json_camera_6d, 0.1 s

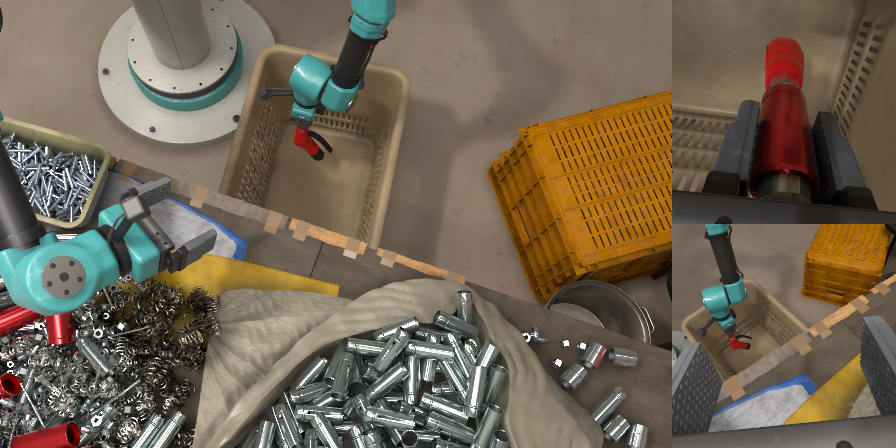R -210 -11 925, 69 -42 59, 66 69 -30, 94. L -80 -270 1673, -13 30 94, 24 -92 32, 33. Camera 1828, 2 -31 -95
{"right": {"position": [-0.210, -0.011, 0.925], "rotation": [0.280, -0.594, -0.754, 0.662, 0.688, -0.296], "gripper": 0.094}, "left": {"position": [-0.080, -0.270, 1.673], "rotation": [-0.962, -0.269, -0.048, 0.240, -0.915, 0.324], "gripper": 0.033}}

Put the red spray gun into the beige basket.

{"right": {"position": [-0.210, -0.011, 0.925], "rotation": [0.281, -0.593, -0.754, 0.663, 0.689, -0.295], "gripper": 0.094}, "left": {"position": [-0.084, -0.260, 1.716], "rotation": [-0.962, -0.270, -0.042, 0.243, -0.917, 0.318], "gripper": 0.024}}
